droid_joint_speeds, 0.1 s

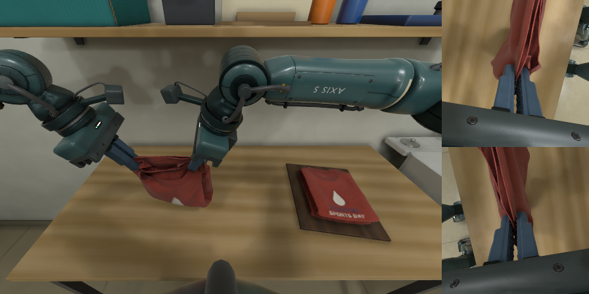R joints 105 22 -87 111 -83 69 0, 384 58 1067, 15 41 -90, 99 0 17, 6. L joints 117 68 -99 125 -68 72 -35, 382 189 1067, 16 -40 -90, -98 -1 -17, 5. Torso joints 377. Base. Head 0 38. Camera 116 0 1318, 79 0 -62, 0 -100 0

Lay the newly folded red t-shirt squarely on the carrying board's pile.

[0.00, 0.00, 0.00, 0.00, 0.00, 0.00, 0.00, 0.95, 0.00, 0.00, 0.00, 0.00, 0.00, 0.00, 0.00, 1.00, 0.000, 0.000, -0.022, 0.00, 0.00, 0.00]
